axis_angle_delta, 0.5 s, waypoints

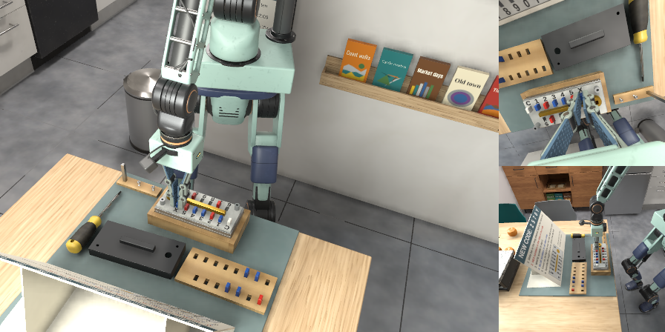R 445 -106 88, 0 0 -100, -34 -94 0, 6. Base. Camera 1155 -16 864, -73 6 -68, 0 100 9

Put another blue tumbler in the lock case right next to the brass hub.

position: 0.0 0.0 -0.2; rotation: 0.08 -0.68 0.73 0.1; gripper: 0.9
